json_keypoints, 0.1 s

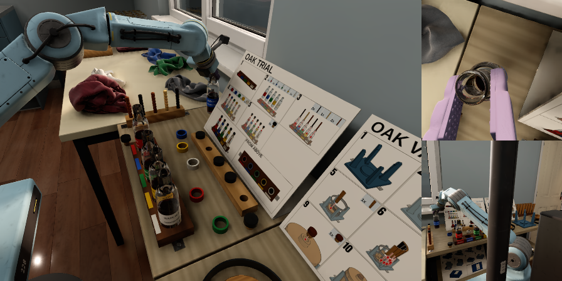R 804 273 170, 55 32 -77, 51 -86 0, 25. Base. Camera 460 -444 477, 33 73 -60, 91 -41 1
{"arm": {"points": [737.5, 234.0, 262.0, 792.4, 292.3, 169.8, 815.4, 253.3, 169.9]}, "base": [0.0, 0.0, 0.000]}

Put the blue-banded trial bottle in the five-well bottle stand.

{"arm": {"points": [709.6, 212.5, 286.0, 769.6, 261.5, 193.8, 780.2, 244.5, 193.9]}, "base": [0.0, -0.3, 0.000]}
